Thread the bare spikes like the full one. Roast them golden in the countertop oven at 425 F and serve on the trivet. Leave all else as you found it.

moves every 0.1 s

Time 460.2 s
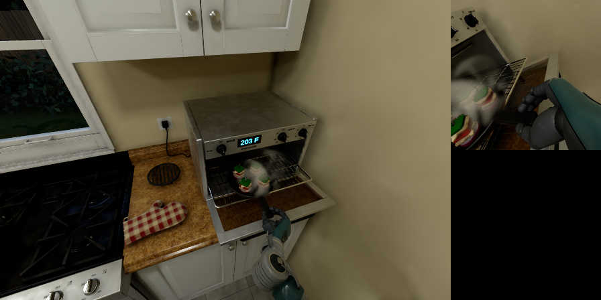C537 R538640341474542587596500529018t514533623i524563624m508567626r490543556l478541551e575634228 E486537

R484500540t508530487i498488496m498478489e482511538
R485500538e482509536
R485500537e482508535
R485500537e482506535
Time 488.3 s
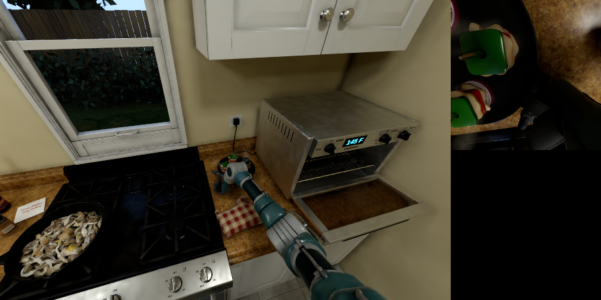C537 R490668403431542559535591477034t515493625i519532610m503552626r488556621l472557608e541615302 E486537

R504501495492501491500i500501503m501508500l500510502
R504501495492501490500i501504504m502508500l500513501
R504501495492501490500i501506505m502508500l500513501
R504501495493501490500i501507505m502508500
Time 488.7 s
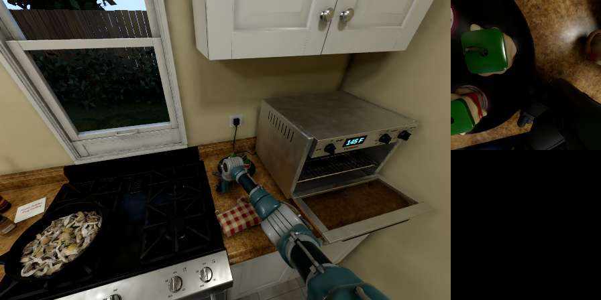C537 R491669402437556554546583467038t515493625i520539616m504553624r488556621l472571611e537610307 E486537

R505501495493501491500i500505504m502509502l500499500
R505501494493500491500i500500502m501510504l499493499
R507500493493500490500i499493499m499509505l500489499
R510499490495500491500i500493499m498508505l500490499
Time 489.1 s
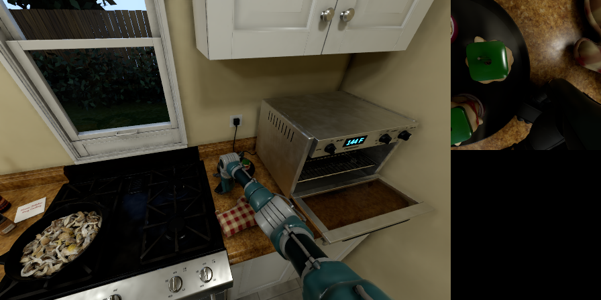C537 R494670400445568548555573459041t515493625i520547623m505551622r488556621l472565610e533605310 E486537

R512498488496500493500m497508505r499500500l500498500
R514498485i500493498m497508505l500503500
R514497486i499491496m497510505
R509497490i499491495m498512505
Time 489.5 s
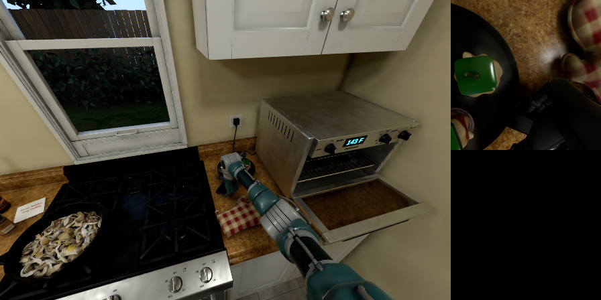C537 R499670395449573545559568456041t515493625i521545623m503552625r487556621l472563610e538608307 E486537

R503498495i500498499m500513505r501500500
Ri500502500m502512504
Ri499503500m502510502
R501500498i499504501m503507501
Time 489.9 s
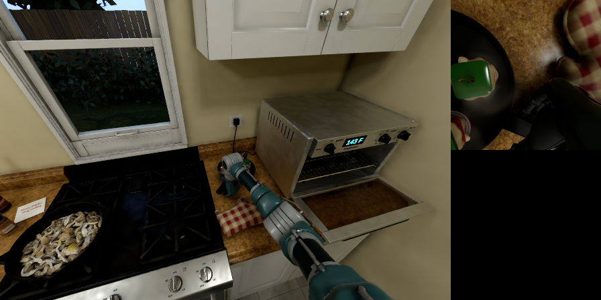C537 R500669394449573545559568456044t515493625i522547624m504556627r488556621l472564610e540609307 E486537

R506497496i498501499m502503499
R512492493i499497498m501500498
R513480492500500500500i500496498m499495497
R509468493i501494499m498494499e518496501
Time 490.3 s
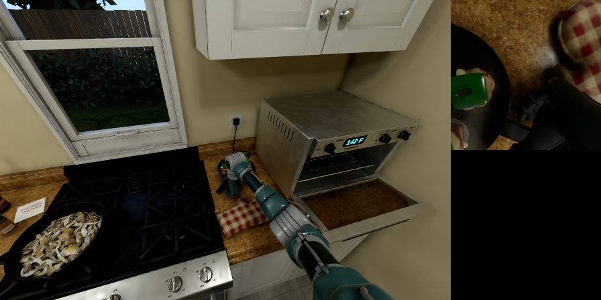C537 R504667393450574545559568456045t515493625i520548622m506558625r488556621l472564610e545611305 E486537

R505466495i501500500m499497500r499501500l500502500e514493504
R503472496i500502500m499499501r499501501
R501484497i500504501l500503500
Ri500503501m500500501r500501501
